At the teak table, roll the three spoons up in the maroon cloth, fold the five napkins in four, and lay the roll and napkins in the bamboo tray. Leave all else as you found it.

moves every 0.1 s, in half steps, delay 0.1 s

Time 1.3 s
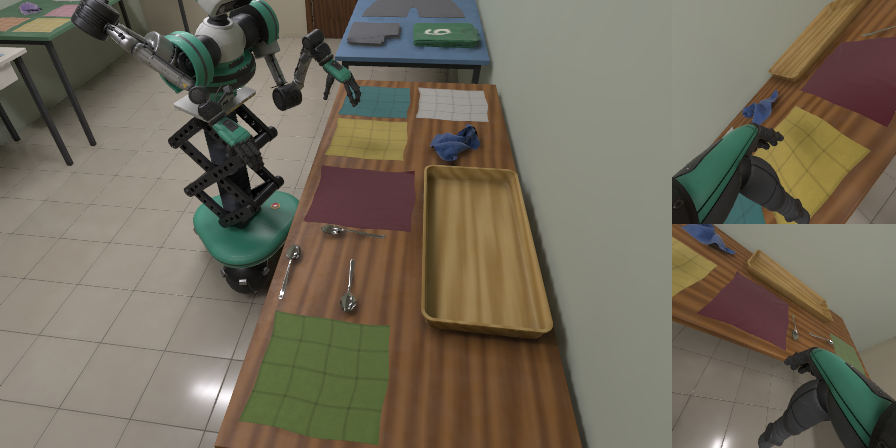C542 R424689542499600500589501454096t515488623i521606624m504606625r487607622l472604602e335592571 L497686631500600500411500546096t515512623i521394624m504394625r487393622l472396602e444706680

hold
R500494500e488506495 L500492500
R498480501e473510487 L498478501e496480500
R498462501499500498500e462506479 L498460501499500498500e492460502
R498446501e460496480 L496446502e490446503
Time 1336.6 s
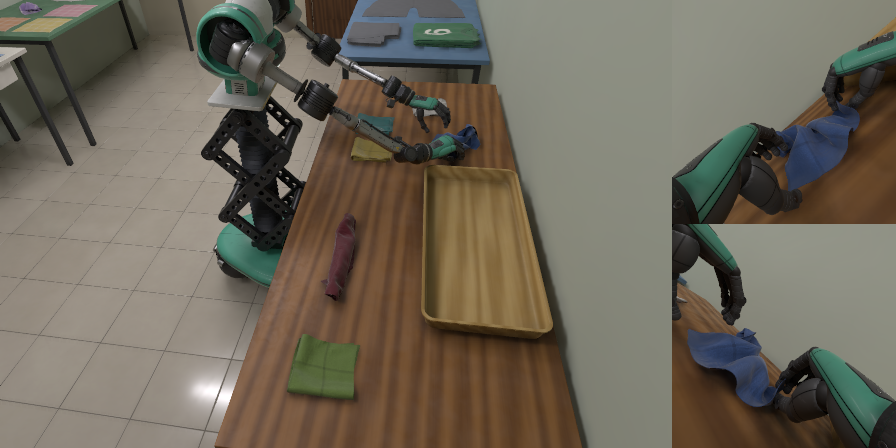C542 R595720583561574527568433530001t516540623i521556625m504557625r488554622l472556609e482653562 L586714625543588482418547534059t515490624i521416625m504416625r487416622l473414609e485668701

Rm500496498
Rr500499500
R500500500i498490496m500498499l501499500
Ri498489496r500498500
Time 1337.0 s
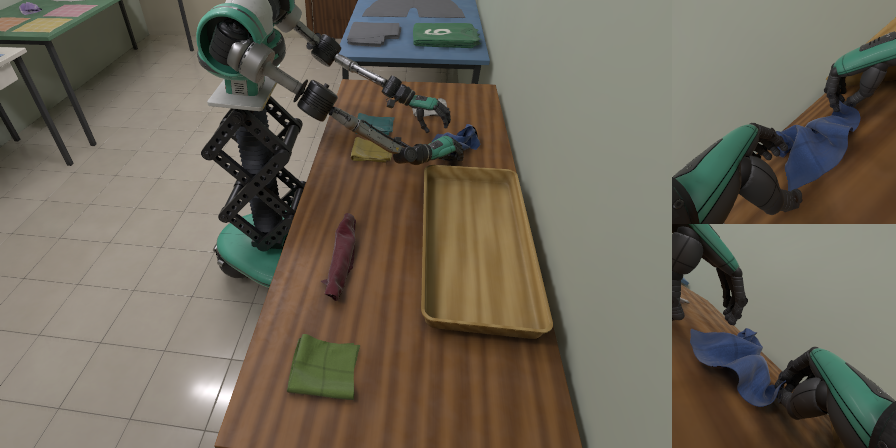C542 R594720582561574527568433531000t515546621i522555625m504553623r488553622l472555609e481653562 L586714625543588482418547534059t515490624i521416625m504416625r487416622l473414609e485668701

Rt503513494
Rl500499500
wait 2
Rm500497499
R499498498
R499496498
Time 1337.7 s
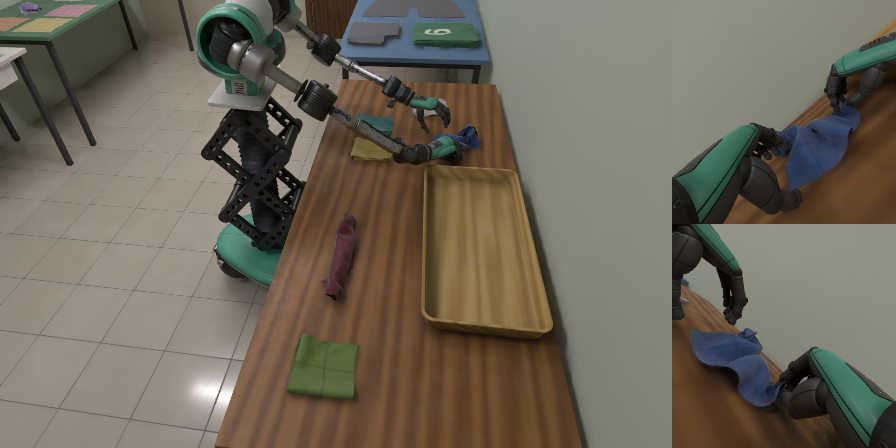C542 R594720582561574527568433531000t514546621i520555625m504553623r488551622l473553609e481654563 L586714625543588482418547534059t515490624i521416625m504416625r487416622l473414609e485668701

R496492497499502503500
R495486498498502505500l500499500
R493480495497504506500
R493476495497504506500
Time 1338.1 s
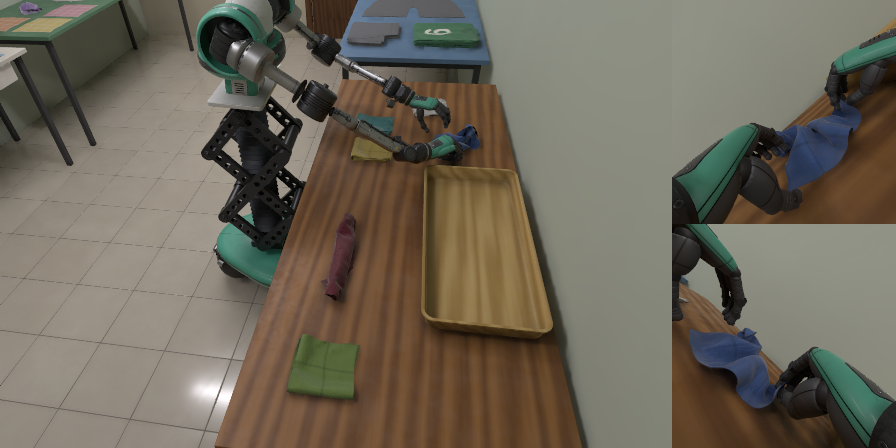C542 R593719582560576526569435530000t514546621i520555625m504552623r488551622l473553609e481651556 L586714625543588482418547534059t515490624i521416625m504416625r487416622l473414609e485668701

R491474496496504509500
R491472496496502509500
R490474494497504508500
R488478495497504508500
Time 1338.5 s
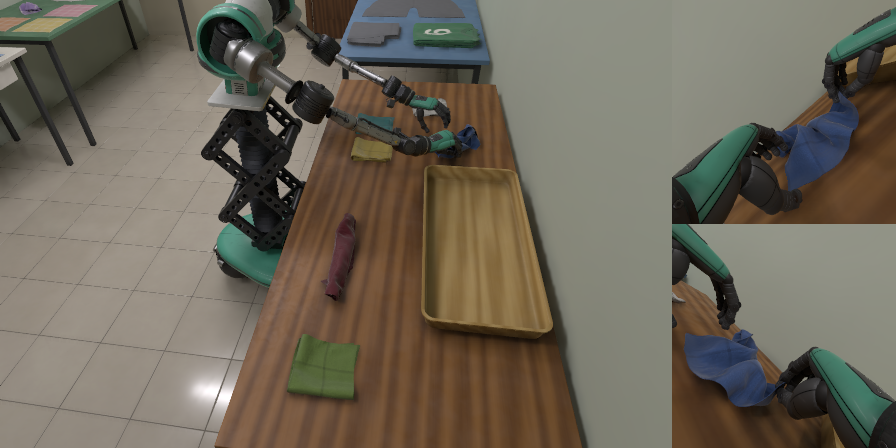C542 R592714581556580523574439530000t514546621i520555625m504552623r488551622l472552609e479647546 L586714625543588482418547534059t515490624i521416625m504416625r487416622l473414609e485668701

R488478495499506507500e480500470
R489476492498506505500e474510473
R488474495e481500472
R487476496497502504500e497468472
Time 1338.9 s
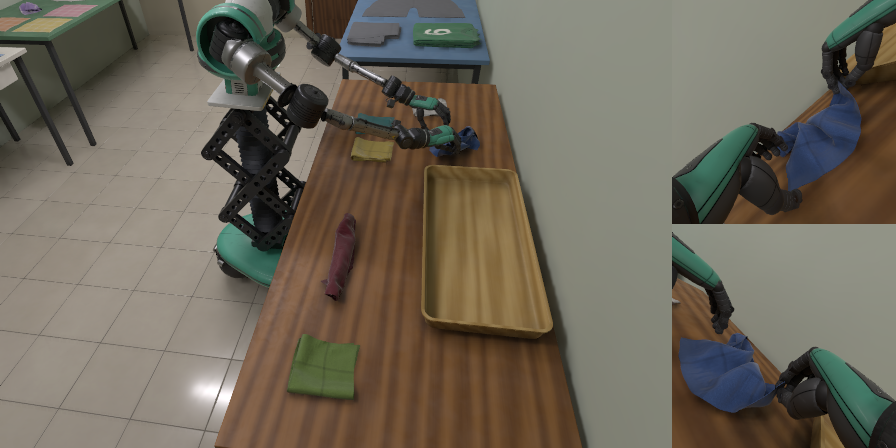C542 R590709580553582520578443528000t514546621i520555625m504552623r488551622l472552609e475647539 L586714625543588482418547534059t515490624i521416625m504416625r487416622l473414609e485668700

R487476493498504505500e511440474
R484476486498508505500
R481476485498510505500 L500500500
R480472483498510505500
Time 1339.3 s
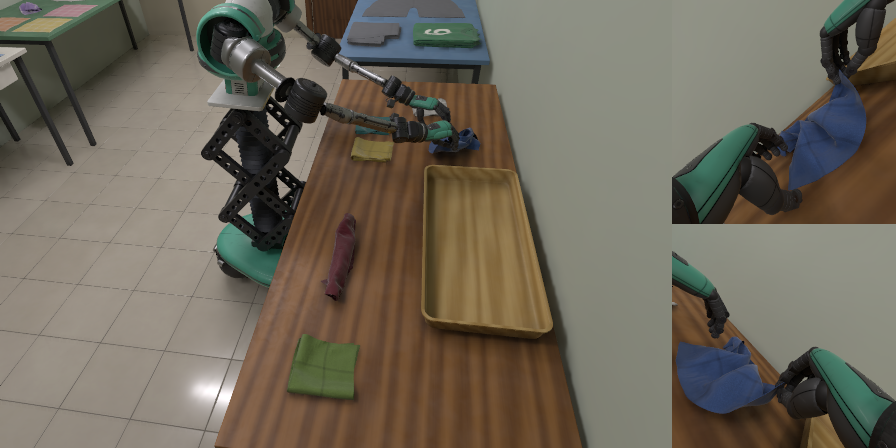C542 R587705578551584517580446527000t514546621i520555625m504552623r488551622l472552609e475638534 L586714625543588482418547534059t515490624i521416625m504416625r487416622l473414609e485668701

R480472483499510507500
R479474486499508507500
R480476488498508505500
R482478487498508505500
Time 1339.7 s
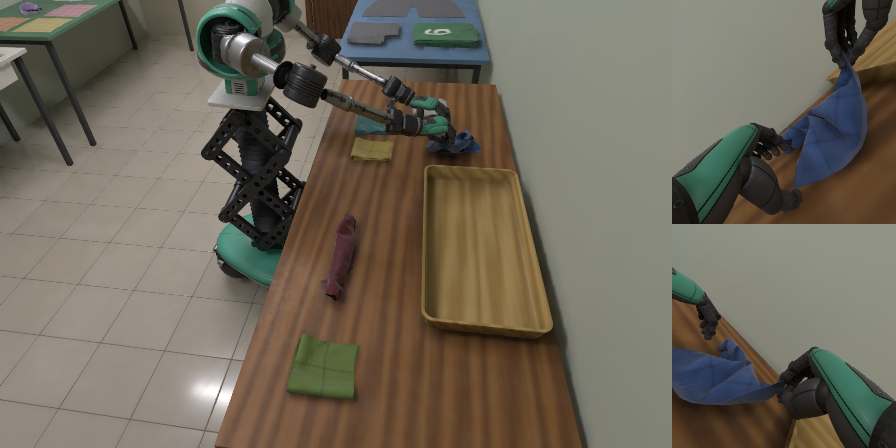C542 R583700575549586514583449521000t514546621i520556625m504552623r488551622l472552609e476626530 L586714625543588482418547534059t515490624i521416625m504416625r487416622l473414609e485668700

R483478489497508504500
R486480491497506504500
R487484493499506503500e504462503
R492488493499504503500
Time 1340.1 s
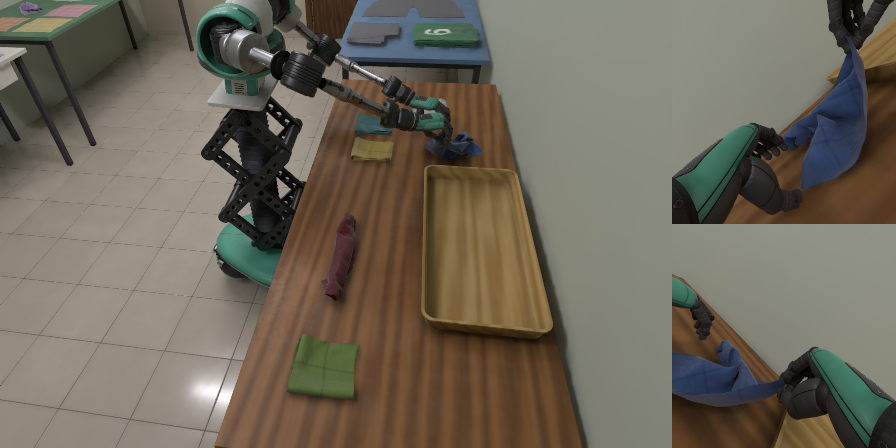C542 R579696573547588510586452518000t515546621i520556625m504552623r488551622l472552609e475618529 L586714625543588482418547534059t515490624i521416625m504416625r487416622l473414609e485668700

R495492496
R497498499
hold
R500498500500502500500
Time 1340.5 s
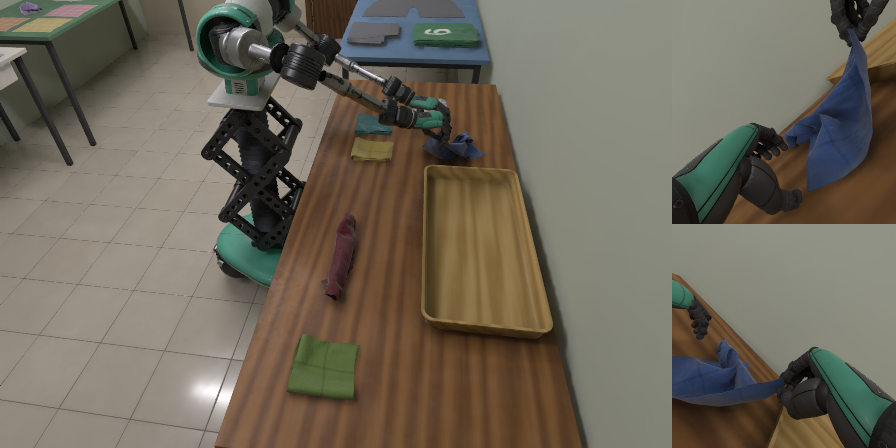C542 R578694572546588509587453516000t515546621i520556625m504552623r488551622l472552609e476614529 L586714625543588482418547534059t515490624i521416625m504416625r487416622l473414609e485668700

hold
hold
hold
hold
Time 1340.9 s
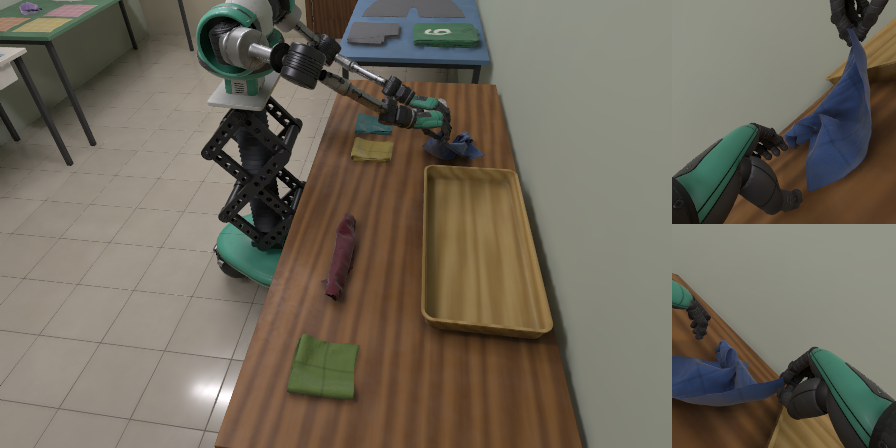C542 R578694572546588508587453515000t515546621i520556625m504552623r488551622l472552609e476614529 L586714625543588482418547534059t515490624i521416625m504416625r487416622l473414609e485668700

R498496501
R498492501501498497500
R496488502500496496500
R495484503502496495500
R495478503503494492500
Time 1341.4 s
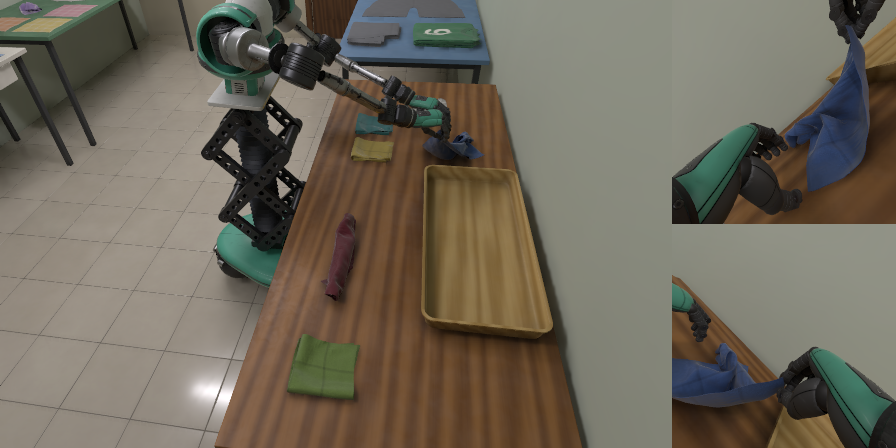C542 R577692572548587509586451517000t515546621i520556625m504552623r488551622l472552609e475614528 L586714625543588482418547534059t515490624i521416625m504416625r487416622l473414609e485668700

R493474504503494489500
R493472504505492488500
R492470506505492488500
R491468505504492487500
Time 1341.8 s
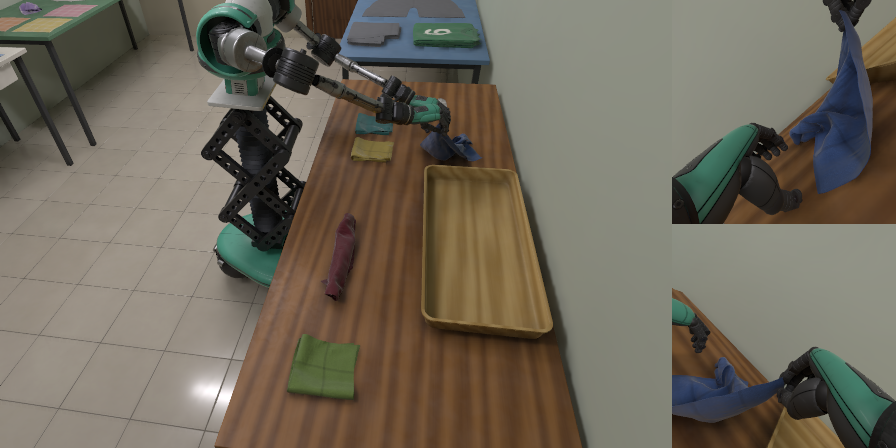C542 R576687573553583514581445519000t515546621i520556625m504552623r488551622l472552609e471615525 L586714625543588482418547534059t515490624i521416625m504416625r487416622l473414609e485668700

R490464507503492485500e479506482
R492464506504490487500
R492464506504490487500
R492466506504492487500
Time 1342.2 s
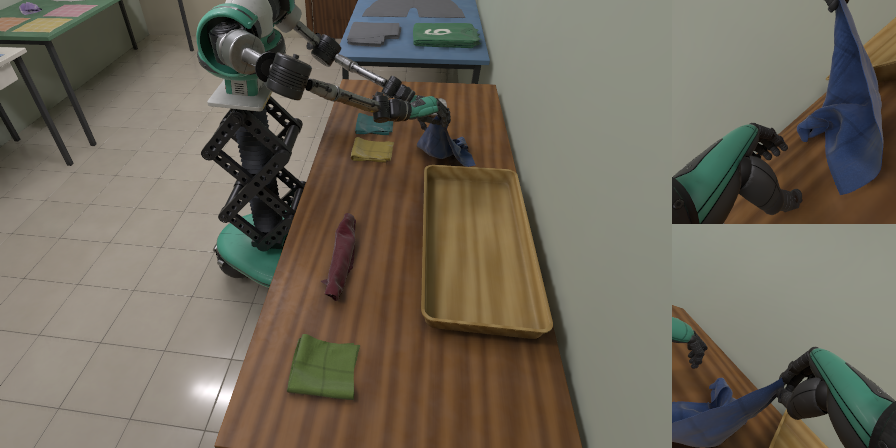C542 R575680575560578519574437523000t514546621i520556625m504552623r488551622l472552609e467616521 L586714625543588482418547534059t515490624i521416625m504416625r487416622l473414609e485668701

R492468506504492487500
R492470506505492488500
R494472505505492488500
R496476505503494489500
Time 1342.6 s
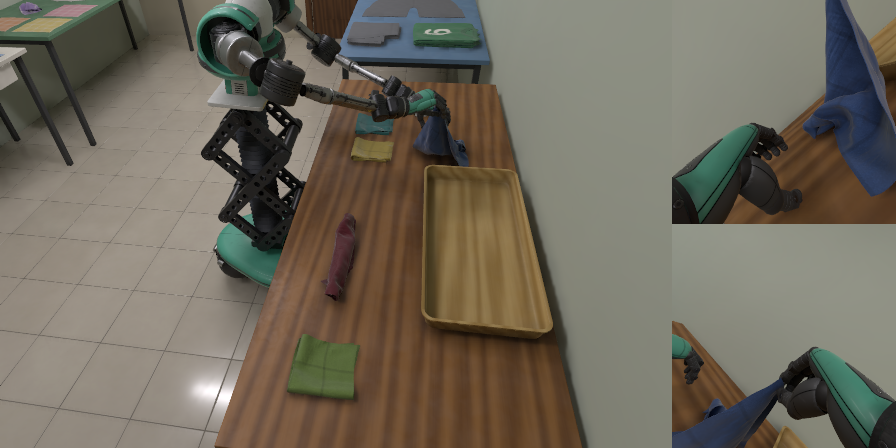C542 R574673576566571524567430524000t514546621i520555625m504552623r488551622l472552609e463619518 L586714625543588482418547534059t515490624i521416625m504416625r487416622l473414609e485668701

R496482505503494492500
R496486502502496495500
R496490502503498496500
hold
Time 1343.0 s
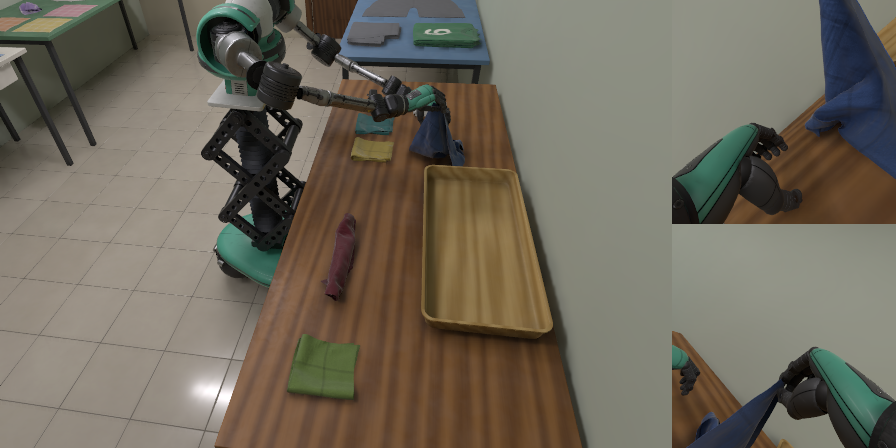C542 R573670576568567527562426525000t514546621i520555625m504552623r488551622l472552609e461620516 L586714625543588482418547534059t515490624i521416625m504416625r487416622l473414609e485668701

hold
hold
hold
hold
